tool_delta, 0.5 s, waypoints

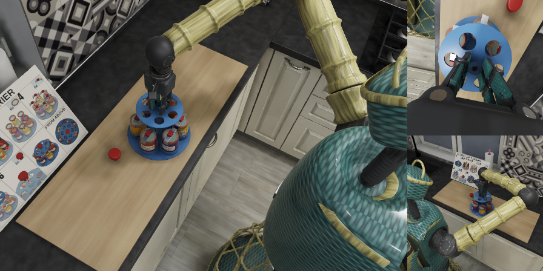R -41 937 726, 0 100 0, -87 0 50, 27. Base. Camera 2036, 9 83 55, 99 -11 0

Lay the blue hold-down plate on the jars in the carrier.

R500500530500500500473 B500500500
